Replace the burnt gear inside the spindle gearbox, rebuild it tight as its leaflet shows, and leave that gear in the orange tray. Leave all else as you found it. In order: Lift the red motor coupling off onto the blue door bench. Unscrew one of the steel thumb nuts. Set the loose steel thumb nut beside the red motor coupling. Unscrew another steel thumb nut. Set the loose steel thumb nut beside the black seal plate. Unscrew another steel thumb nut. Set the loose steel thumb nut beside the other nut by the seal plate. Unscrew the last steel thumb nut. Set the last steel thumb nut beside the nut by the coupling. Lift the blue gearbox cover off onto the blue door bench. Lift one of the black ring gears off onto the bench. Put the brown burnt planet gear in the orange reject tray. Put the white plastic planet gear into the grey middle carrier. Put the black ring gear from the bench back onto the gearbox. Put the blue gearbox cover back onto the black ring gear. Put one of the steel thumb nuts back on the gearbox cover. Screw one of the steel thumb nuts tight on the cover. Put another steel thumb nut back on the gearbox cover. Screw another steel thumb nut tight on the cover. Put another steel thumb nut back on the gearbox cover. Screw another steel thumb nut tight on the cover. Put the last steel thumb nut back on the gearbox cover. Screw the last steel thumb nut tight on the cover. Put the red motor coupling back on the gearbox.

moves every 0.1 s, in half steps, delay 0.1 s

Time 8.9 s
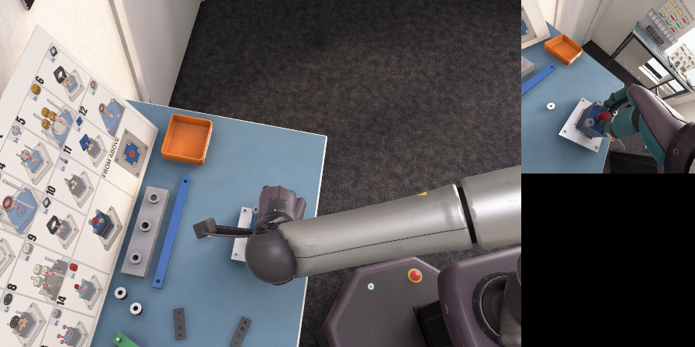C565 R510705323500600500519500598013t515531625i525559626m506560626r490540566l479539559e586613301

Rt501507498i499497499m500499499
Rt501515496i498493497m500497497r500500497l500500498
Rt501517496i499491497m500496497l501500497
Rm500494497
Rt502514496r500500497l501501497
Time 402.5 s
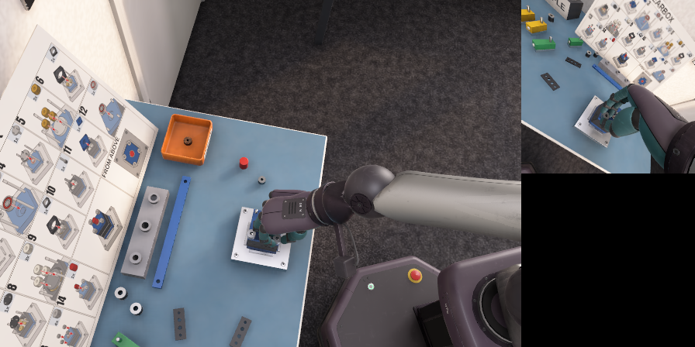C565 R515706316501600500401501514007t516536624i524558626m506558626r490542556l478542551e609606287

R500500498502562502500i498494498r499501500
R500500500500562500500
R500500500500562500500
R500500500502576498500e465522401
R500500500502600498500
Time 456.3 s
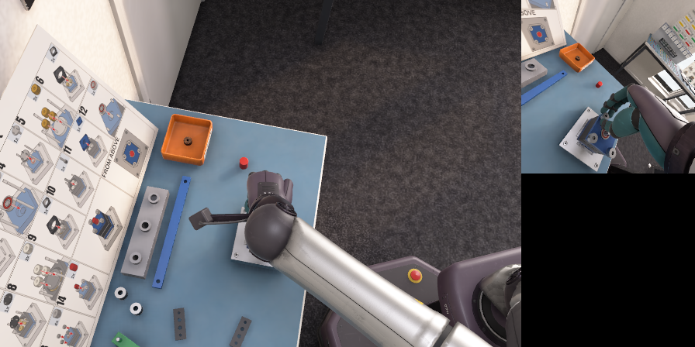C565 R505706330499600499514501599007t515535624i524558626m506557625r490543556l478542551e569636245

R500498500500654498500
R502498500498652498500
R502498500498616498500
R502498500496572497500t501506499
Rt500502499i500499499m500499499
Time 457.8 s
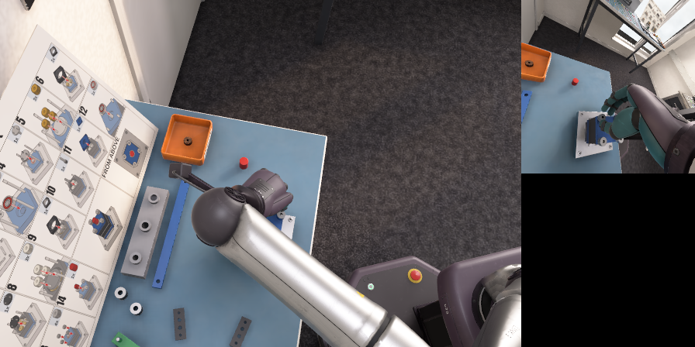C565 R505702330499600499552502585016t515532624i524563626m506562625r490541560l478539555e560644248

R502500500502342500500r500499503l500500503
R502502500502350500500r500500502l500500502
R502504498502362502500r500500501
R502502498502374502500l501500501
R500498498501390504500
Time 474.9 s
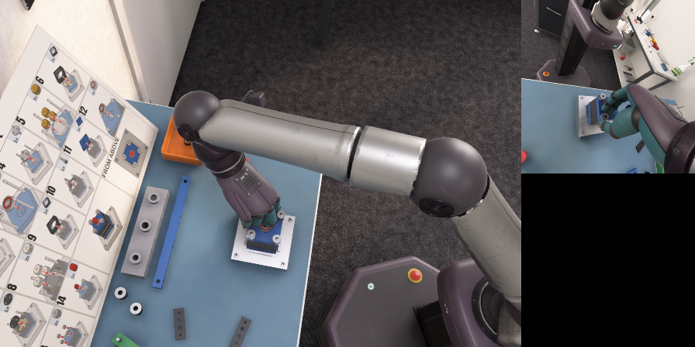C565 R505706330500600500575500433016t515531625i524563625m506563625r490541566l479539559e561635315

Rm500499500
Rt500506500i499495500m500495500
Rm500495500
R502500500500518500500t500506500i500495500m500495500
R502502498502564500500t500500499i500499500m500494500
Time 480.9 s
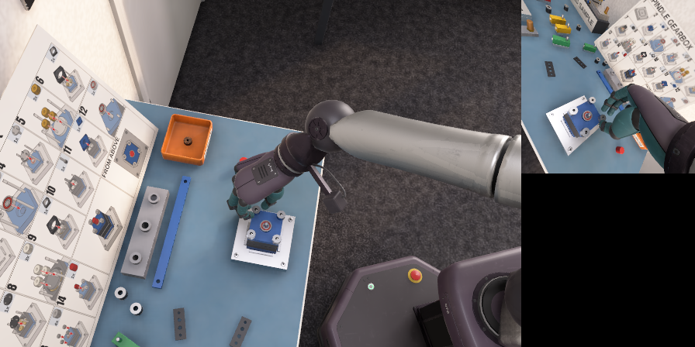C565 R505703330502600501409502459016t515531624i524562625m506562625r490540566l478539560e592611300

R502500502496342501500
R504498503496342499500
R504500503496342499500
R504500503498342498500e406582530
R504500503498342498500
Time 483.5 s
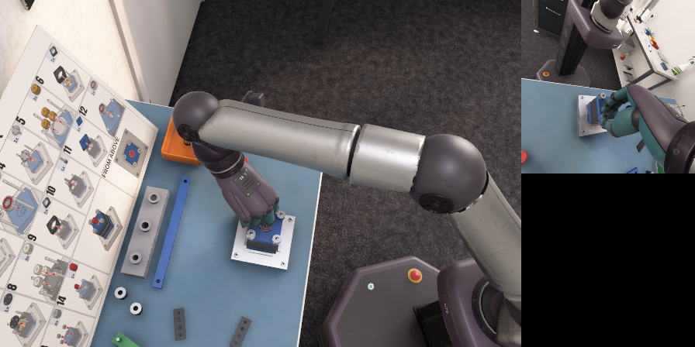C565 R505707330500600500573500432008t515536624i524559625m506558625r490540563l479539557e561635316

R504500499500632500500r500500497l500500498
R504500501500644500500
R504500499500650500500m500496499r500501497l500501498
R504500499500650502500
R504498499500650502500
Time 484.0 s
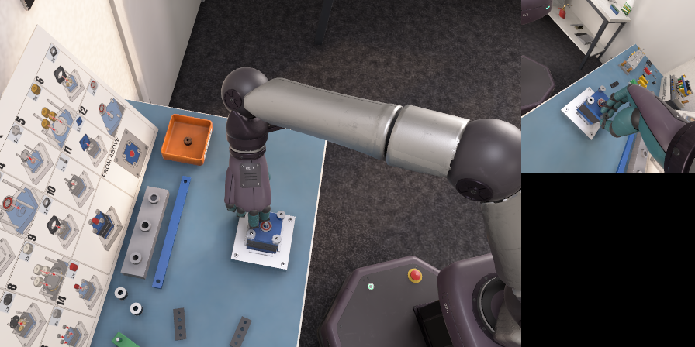C565 R505707330501600501497501400007t515535624i524558625m506557625r490540559l479539554e573625316

R504500499500650502500r500501498l500501498
R504500499500650502500
R504500499500646502500
R504500499502634500500r499501499l500501499
R504500499502622500500
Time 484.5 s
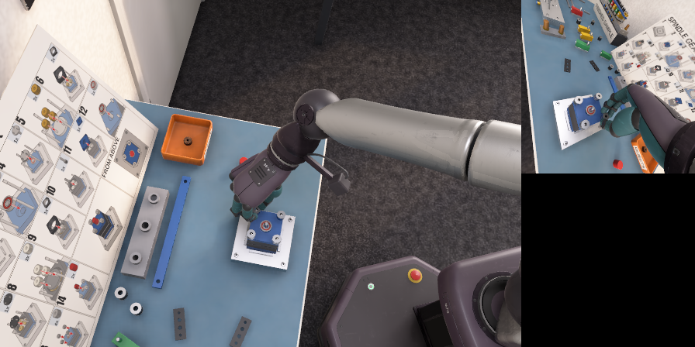C565 R505707330501600500411501454008t515535624i524558625m506557625r490541556l478541551e590612303

R504500499502608500500
R502500498502596502500
R502500498502586502500e499498420
R502500498502580502500
R500502498502580500500
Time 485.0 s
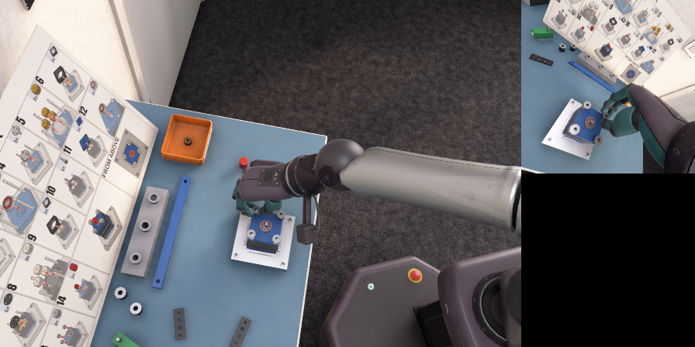C565 R505707330501600499404501528008t514536624i524558625m506558626r490542556l478542551e597608289

R500502498502580500500
R500500500502582498500t504509497m499494497r500501500
R500498500504588499500
R500498500504608499500
R500496500504614499500
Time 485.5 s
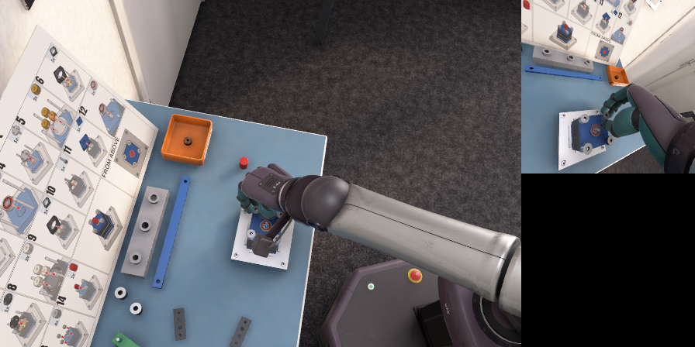C565 R505707330500600498435502576007t514536624i524558625m506557625r490543556l478542551e589614266

R500494498504586501500
hold
R502496500502518500500t505508498
Ri499496498
hold
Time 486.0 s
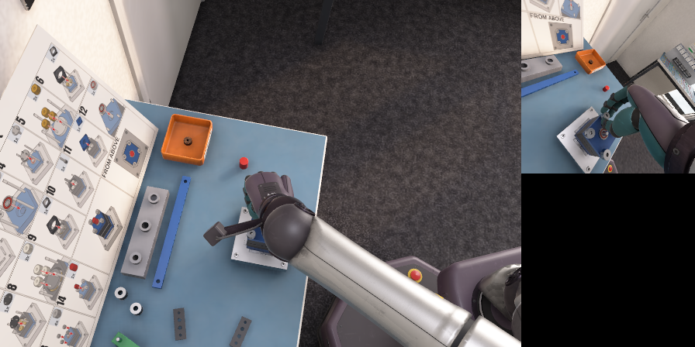C565 R505707330499600500482500598007t513536624i524558625m505558625r490543556l478542551e577628247

hold
Rt502503499i499498500m500498499
Rt500499500i500501500m500501500
Rt500497500i500503500m500503500
Rt500497500i500504500m500503500
hold
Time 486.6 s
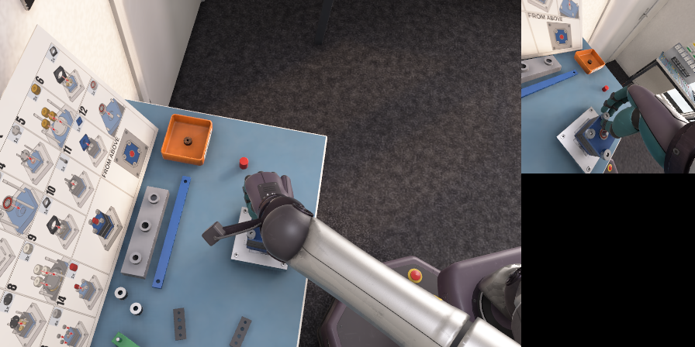C565 R505707330500600500482500598011t513534624i524560625m505561625r490543556l478542551e576629247

hold
R502486502t501499500r500498504l500498504
R502468502t501497500i500502500m501502500r500499503l500499503
R499464524498470500500t502495500i500504500m501504500r500498507l501498506
R494476552498430500500
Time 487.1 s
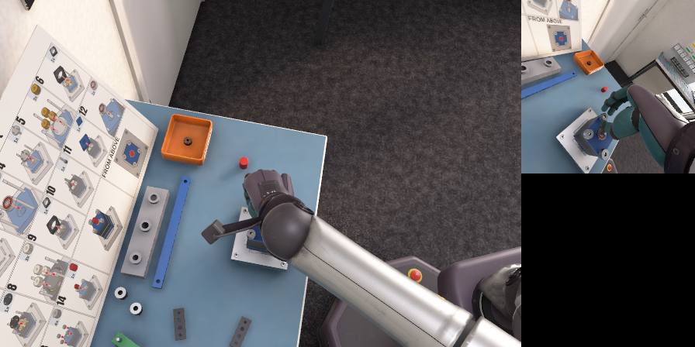C565 R505704330500600500482500598017t514531624i524563625m506563625r490541559l478540554e577628247

R492490572498406500500r500500504l500500503
R491494574500404500500r500500502l500500502
R491494567502410502500r500500502l500500502e541446645
R492494562502416502500e531464631
R493494558501420504500r500500502e523478621
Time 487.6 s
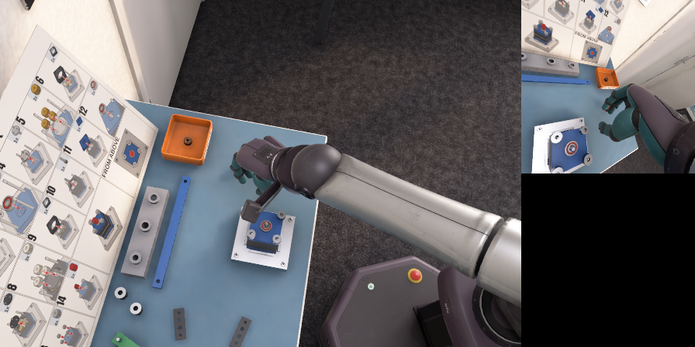C565 R503702342502600499429502571023t515528624i524566625m506566626r490541565l478539558e585614272

R493494558501424504500
R493494556499426504500
R492496562499418504500
R488500569500404502500
R490516573499400504500
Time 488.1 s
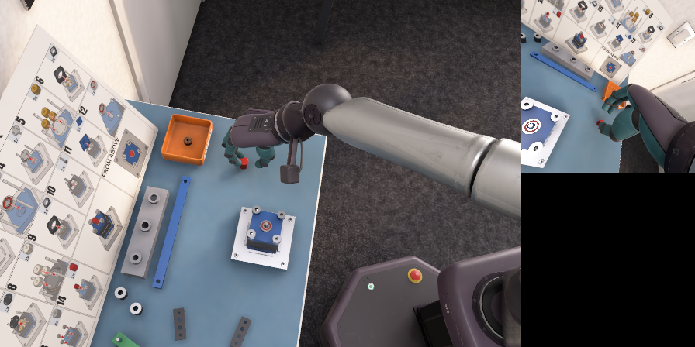C565 R501702354502600500403502523024t515528624i524566625m506566626r490541566l478539559e587612295

R491554564497412504500
R495586548497436504500
R499602526498462502500
R500588512
R502556502
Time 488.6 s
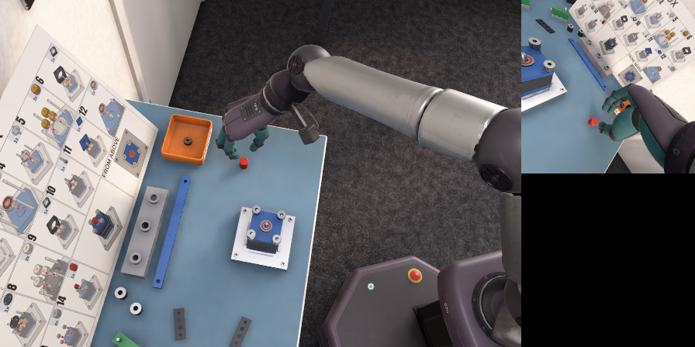C565 R499715365501600500404501473024t515528624i524566625m506566626r490541566l478539559e579622317

hold
hold
hold
hold
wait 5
R504508499500500502500
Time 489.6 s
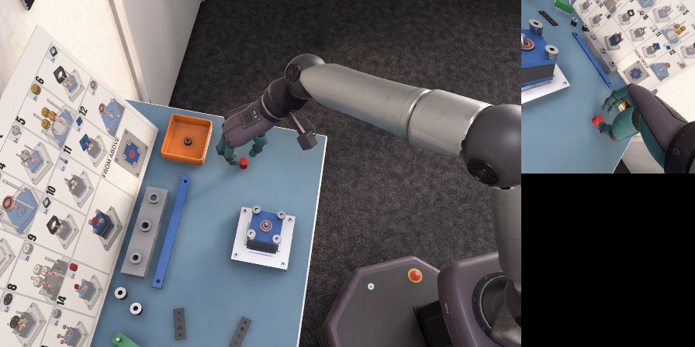C565 R499720365501600500404501472024t515528624i524566625m506566626r490541566l478539559e577625321

R506520499
R506530499
R504532499
R502528498
R502522500e489510502
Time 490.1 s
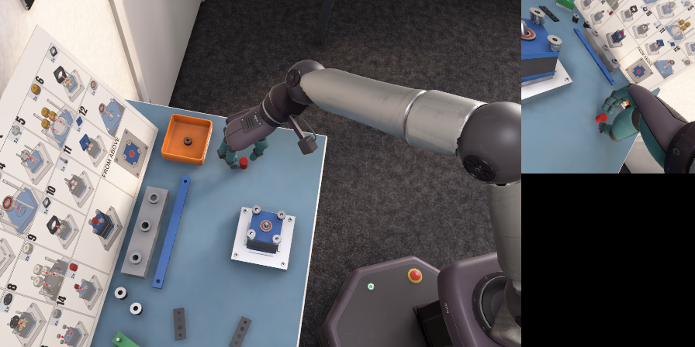C565 R500725365500600500404500472024t515528624i524566625m506566626r490541566l478539559e576626322

R502512500
hold
hold
Rt500504501i500495500m500494500
hold
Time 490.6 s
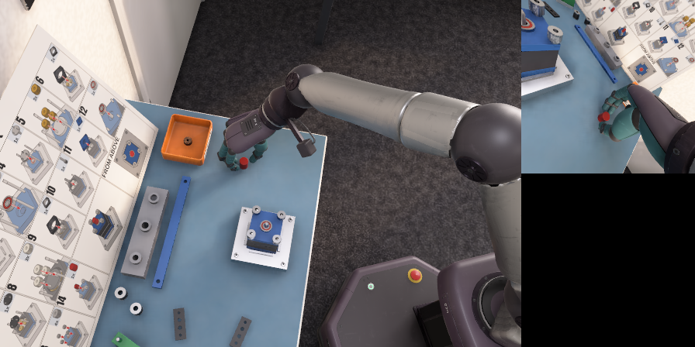C565 R499728365500600500404500472023t515528624i524566625m506566626r490541566l478539559e575627323

Rt500504500i500495500m500494500
Rt500506500i500495500m500494500
Rt500506500i500495500m500494500
Rt500501500i500494500m500499500
Rt500505498i499498499m500497498
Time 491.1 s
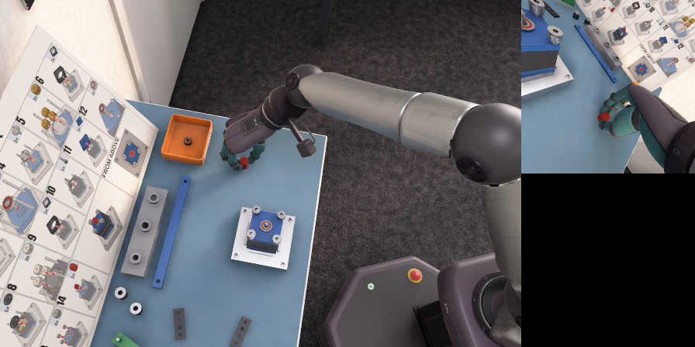C565 R499727365500600500404500472013t515532626i524559626m507559627r490541566l478539559e575627322

Rt501510496i499497498m499495497r500500498l501500499
Rt501513496r500500497l501500497
Rt501510497
R502498498t500508498i499496499r500500497
Rr500500497l500500498
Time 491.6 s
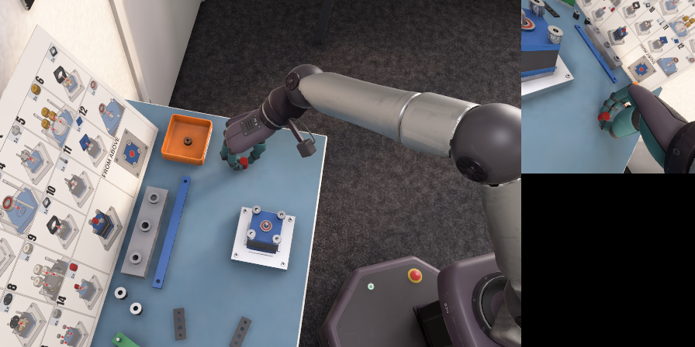C565 R499728365500600500404500472011t516533624i524560625m506559626r490541563l479540556e575627323

Rl500501498
Rr500500497l500501498
hold
R502476498r500501497l500501498
R502438498
R502394498
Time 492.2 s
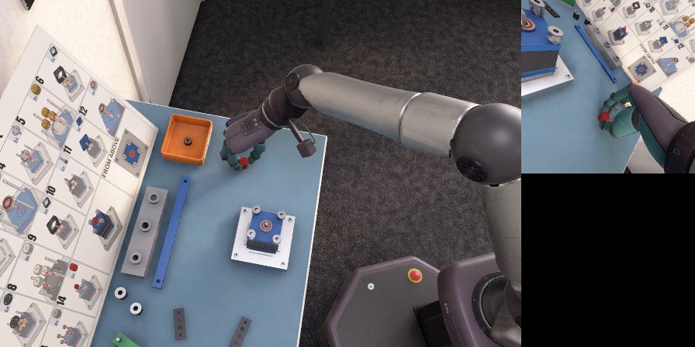C565 R499727365500600500404500472011t515532624i524559626m506558626r490541559l478541554e575627322

R502362498r500501498l500500499
R509362477500508500500
R518386442500520500500
R528422400500532500500
R534458368500542500500
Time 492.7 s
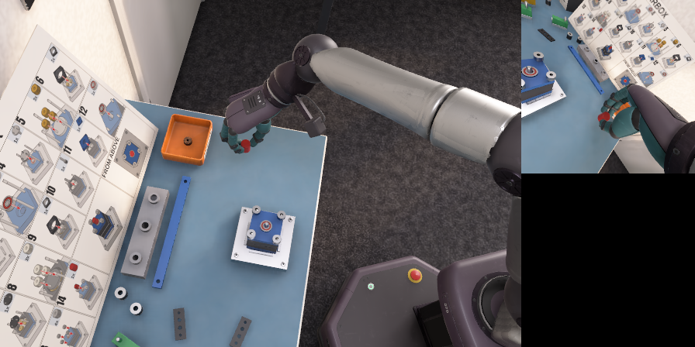C565 R500704362500600500403500476011t515532624i524559626m506558626r490542557l478541552e582618313

R539480353500546500500t500510497i499495498r500501500
R541494347500548500500t500511497m500495497l500501499
R538500361500544500500t500512496i499494498m500494497r499501499
R531504384500536500500
R522506419500526500500
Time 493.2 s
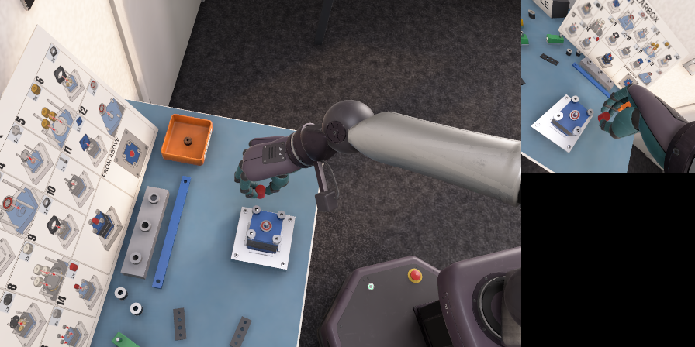C565 R507699334500600500400500507011t515533624i524559625m506558625r490543556l478542551e601607293

R511504455
R506502481
hold
hold
hold
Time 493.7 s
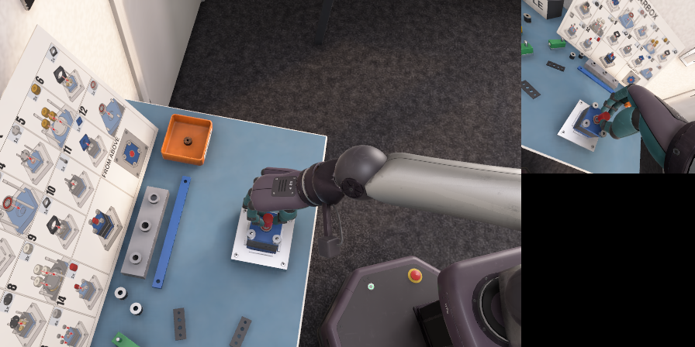C565 R510699323500600500402500518011t515533624i524559625m506558625r489543556l478542551e608606288

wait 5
R500504502
R500510502
R500514502
R502516500500502500500
R502514500
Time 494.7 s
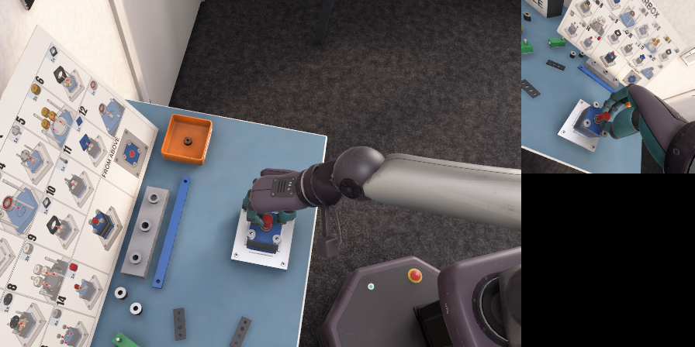C565 R510701323500600500402500518011t515533624i524559625m506558625r489543556l478542551e607606289

R502512500
hold
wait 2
Rt500514496i498493498m500493497
Rt501520493i498490496m500490496
R502504500t501521493
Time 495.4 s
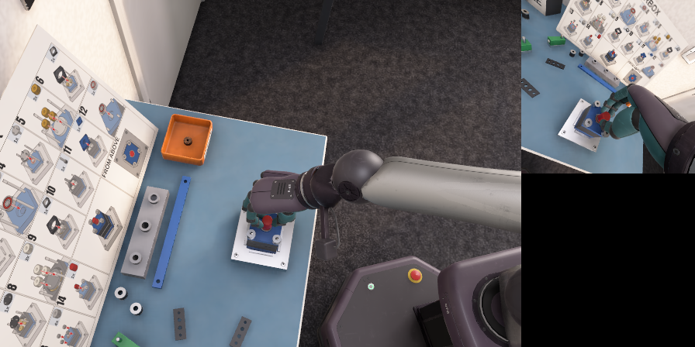C565 R510703323500600500402500519011t515533624i524559625m506558625r489543556l478542551e606606289

R502508500
R502510500
R502512500
R502514500
R502516500
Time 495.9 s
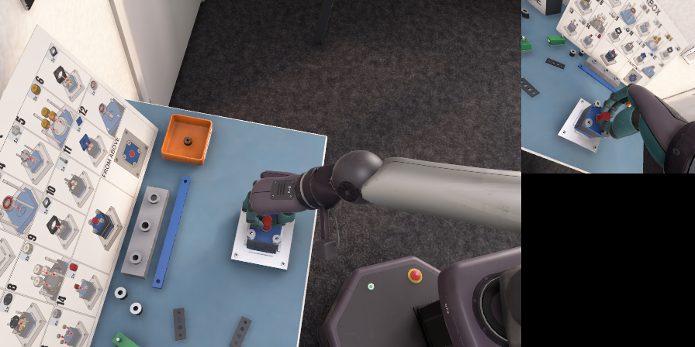C565 R510703323500600500402500519010t515533624i524558625m506558625r489543556l478542551e606606289

R502516500498500500500
R502518498
R504520499
R504522499
R504524499
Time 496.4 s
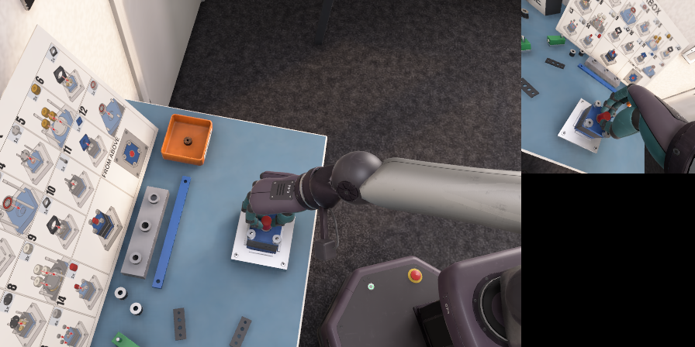C565 R509704324499600500402499519010t514533624i524558625m506558625r489543556l478542551e605606289

R502524498
hold
hold
Rt503521493
hold
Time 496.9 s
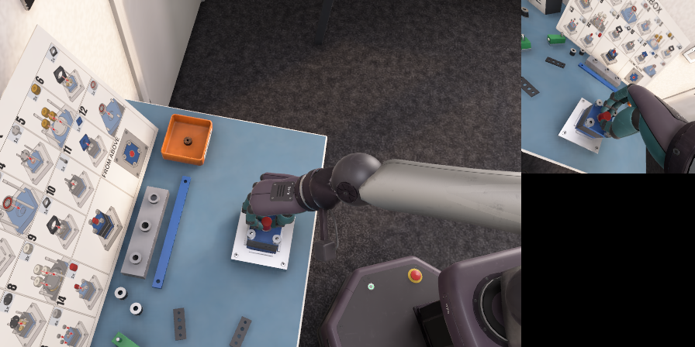C565 R509706324499600500402499519010t514533624i524558625m506558625r489543556l478542551e604606289

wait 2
R502512498
R502508498
R502502498
R502498498
hold
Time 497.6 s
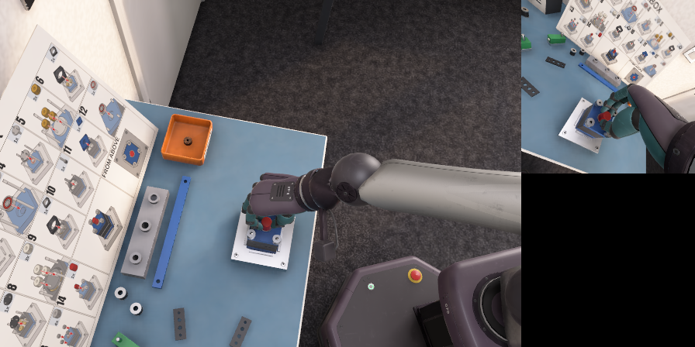C565 R510705323499600500402499519010t514533624i524558625m506558625r489543556l478542551e604607289

Rt503516495i498493498m499492497
R502500500t501505499i499497500m500497499
Rt500499500i500501500m500501500
Rt499497500i500503500m501503500
Rt500495499i500505499m500505499
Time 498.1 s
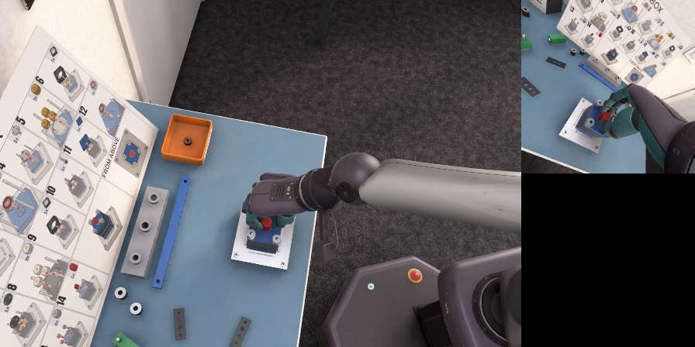C565 R510705323500600500402500519012t515532625i524559626m506559626r489543556l478542551e605606289

Rt500495500i500506500m500507500r500498504l501498503
Rt500497500i500504500m500506500r500499504l501497504
Rm500503500r500498507l500499504
Rt500501500r500500504l500499502
Rr500500504l500500502
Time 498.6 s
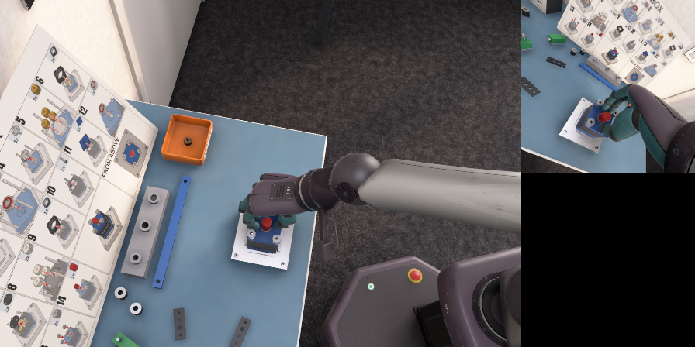C565 R510705323500600499402500519024t515527624i524566625m506567625r490541560l478540554e604606289

Rr500500502
Rr500500502l501500502
Rr500500502
Rl501500502
Rr500499501
R502492500l500500502
R502480500r500499501
R502468500
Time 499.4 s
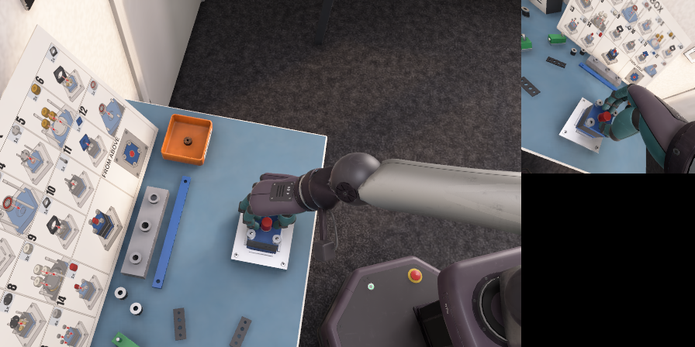C565 R510705323500600499402500519023t515528624i524566625m506566625r490540566l479540559e605606289

R502460502
R502448500t500488500i500512500m500512500
R502430500t500476500i500524500m500523500
R509410494
R520398483
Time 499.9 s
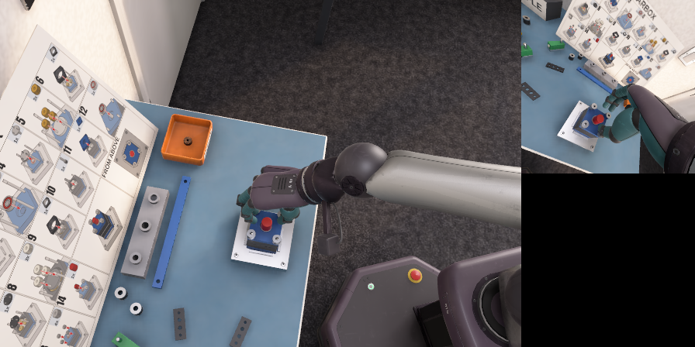C565 R510696323500600499402500519043t515518625i524576625m506577625r490540566l478540560e609606288

R540412465
R558442444
R570472434
R568490436
R551498451
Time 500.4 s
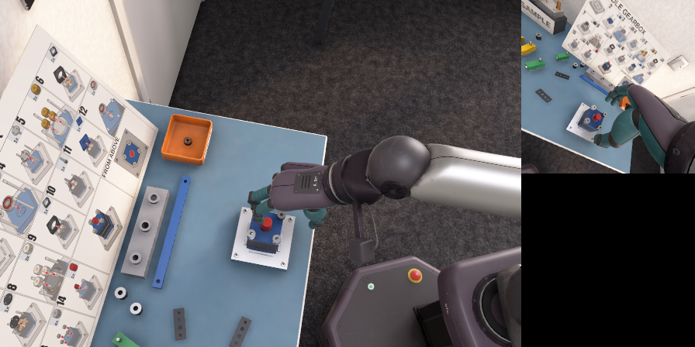C565 R518681315500600500402500519070t515504624i524589625m506589625r490540566l478540560e626605287

R530500471
hold
hold
hold
hold
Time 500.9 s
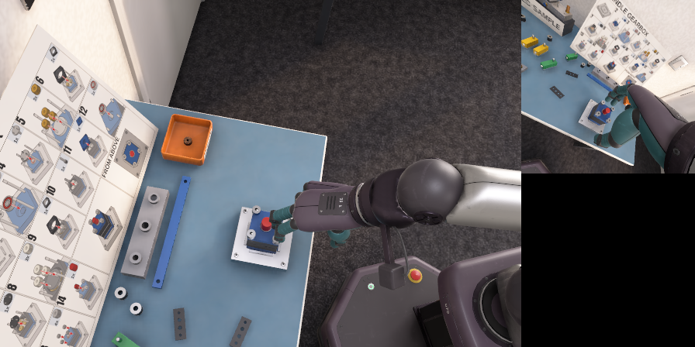C565 R524681309500600500402500519070t515504624i524589625m506589625r490540566l478540560e635606288

hold
hold
hold
hold
hold
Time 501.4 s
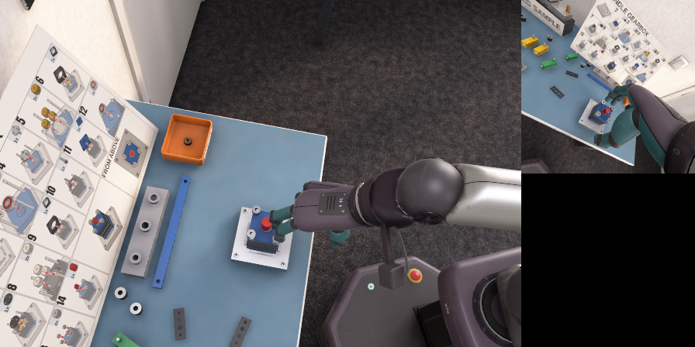C565 R524681309500600500402500519070t515504624i524589625m506589625r490540566l478540560e635606288

hold
hold
hold
hold
hold
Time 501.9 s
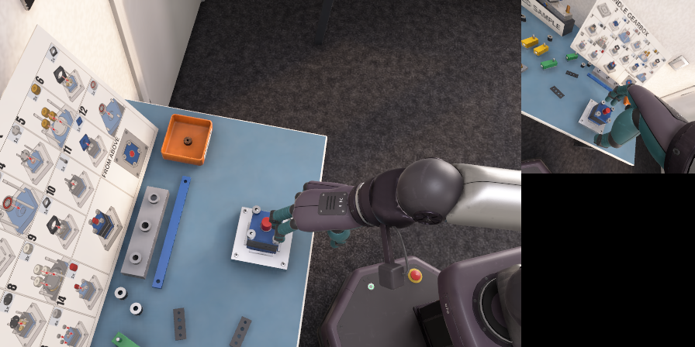C565 R524681309500600499402500519070t515504624i524589625m506589625r490540566l478540560e635606288

done
